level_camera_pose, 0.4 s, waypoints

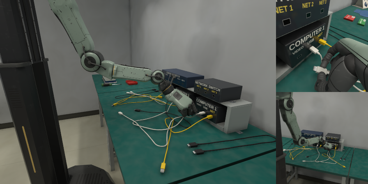R 264 376 780, 34 89 29, 58 4 -81, 1, tips 22 41 129, 26 70 130, 8 54 76, -13 52 67. Base. Camera 1211, -1 30 95, 100 2 0
R566594445534589529558504419001t500500500i500500500m500500500r500500500 B500500500

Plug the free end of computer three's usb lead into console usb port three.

R565591445534589529558504419000t502519490i502481490
